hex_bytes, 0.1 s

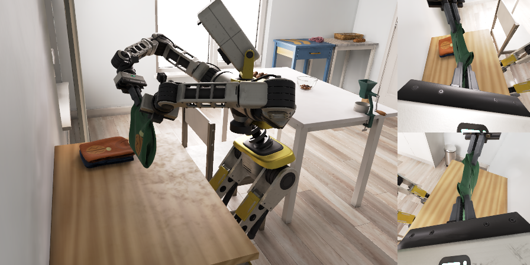R -203 405 1162, 43 58 -69, -66 -31 -68, 6. L -138 404 1036, -32 58 75, 94 31 16, 8. Base. Camera 710, 1 41 91, 100 -3 0

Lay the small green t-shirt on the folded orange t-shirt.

7BD8057CA7F17F77ECF5280C7D084681E7F8817F24800800800
